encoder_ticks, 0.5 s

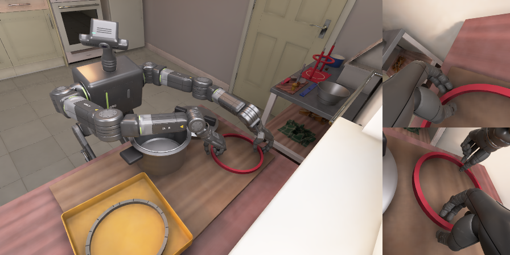R joints 108 -2 -95 55 97 -54 6, 611 149 29, 0 0 -100, 60 80 0, 25, tips 15 26 124, 24 67 125, 6 67 125, -10 41 66, -22 39 60. L joints 103 18 -83 31 51 -82 66, 747 331 28, 0 0 -100, -60 -80 0, 26, tips 15 -26 124, 23 -67 125, 6 -68 125, -10 -40 66, -21 -39 60. Torso joints 186. Base. Camera 957 -430 720, -49 58 -65, 71 70 9
3282,2020,968,2679,3152,1434,2115,25,15,26,124,24,67,125,6,67,125,-10,41,66,-22,39,60,3219,2253,1104,2405,2630,1116,2805,26,15,-26,124,23,-67,125,6,-68,125,-10,-40,66,-21,-39,60,186,0,0,2048

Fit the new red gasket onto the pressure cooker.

3282,2019,969,2676,3153,1433,2113,8,15,35,124,24,57,126,6,57,126,-10,41,67,-21,39,60,3219,2251,1105,2402,2630,1117,2803,11,15,-34,124,23,-59,125,6,-60,125,-10,-40,67,-21,-39,59,186,0,0,2048
